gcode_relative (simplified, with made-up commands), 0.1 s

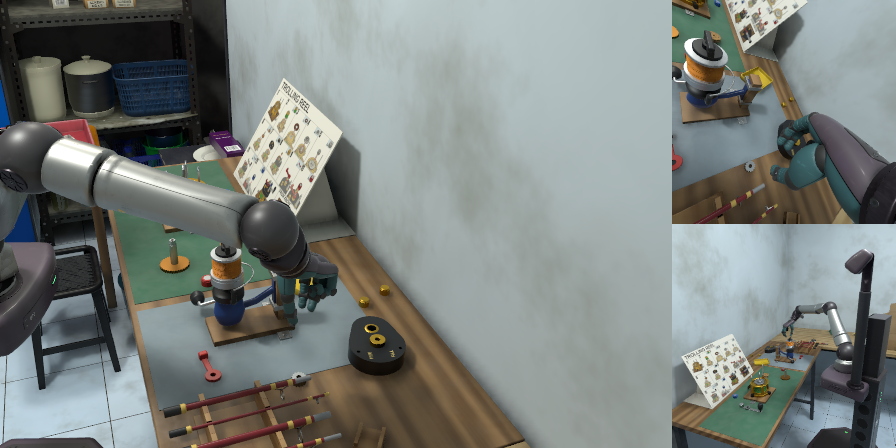R 641 -167 151, 0 0 -100, 47 88 0, 31, tips 15 24 125, 23 70 126, 7 70 125, -10 40 66, -21 39 60. Base. Camera 639 -1053 794, 5 88 -48, 100 -5 3

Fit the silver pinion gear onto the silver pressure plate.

G91 G1 X0.3 Y0.0 Z-19.4
